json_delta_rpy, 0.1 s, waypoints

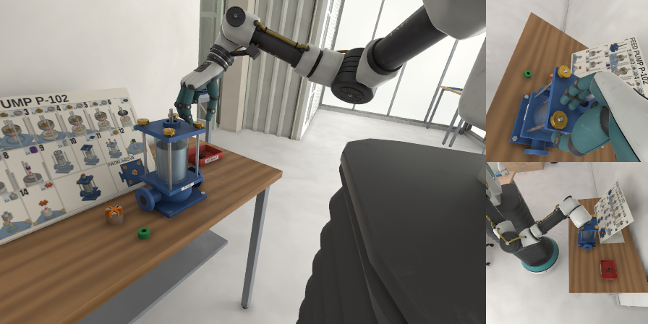R 449 -421 244, 0 0 -100, 62 79 0, 42, tips 15 19 124, 24 75 125, 6 76 125, -10 40 66, -21 39 59. Base. Camera 211 210 435, 16 -90 -42, -97 -22 10

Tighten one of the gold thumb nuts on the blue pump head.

{"arm": {"position": {"x": -0.6, "y": 0.3, "z": -14.1}, "rotation": {"roll": -0.1, "pitch": -0.1, "yaw": -0.3}, "thumb": {"thumb_x": -0.4, "thumb_y": -1.3, "thumb_z": 0.5}, "index": {"index_x": -0.2, "index_y": 1.3, "index_z": -0.5}, "middle": {"middle_x": -0.1, "middle_y": 0.7, "middle_z": -0.7}, "ring": {"ring_x": 0.0, "ring_y": -0.1, "ring_z": 0.0}, "little": {"little_x": 0.3, "little_y": 0.0, "little_z": 0.1}}, "base": {"forward": 0.0, "left": -0.1, "turn_left": 0.0}}
